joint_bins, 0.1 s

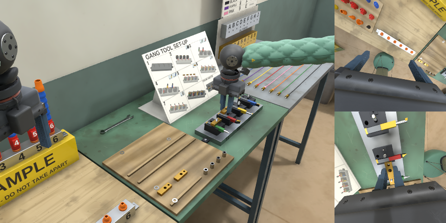R joints 52 101 -59 111 -86 81 119, 527 -716 962, -1 1 -100, -95 30 1, 18. L joints 107 28 -88 98 -74 98 -109, 743 5 1207, 0 0 -100, 0 -100 0, 110. Torso joints 642. Camera 350 267 1559, 33 -78 -53, -92 -40 0

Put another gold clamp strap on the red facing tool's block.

127 129 128 126 129 127 125 31 128 128 128 128 128 128 128 255 128
